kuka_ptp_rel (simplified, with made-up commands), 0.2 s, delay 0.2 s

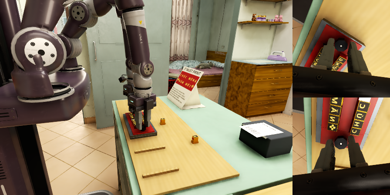R joints -19 21 41 107 0 11 87, 344 -89 61, 0 0 -100, 93 38 0, 29. L joints -21 37 14 123 -3 7 -44, 344 82 60, -1 1 -100, 93 38 -1, 29. Torso joints 688. Base. Camera 204 -662 375, 25 91 -32, 97 -26 0

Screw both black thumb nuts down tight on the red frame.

R: PTP_REL {A1 -0.08, A2 1.05, A3 0.26, A4 -0.73, A5 0.15, A6 -0.41, A7 0.10}
R: GRIP(0.0)
L: PTP_REL {A1 0.07, A2 0.89, A3 0.29, A4 -0.56, A5 0.01, A6 -0.50, A7 -0.30}
L: GRIP(0.2)
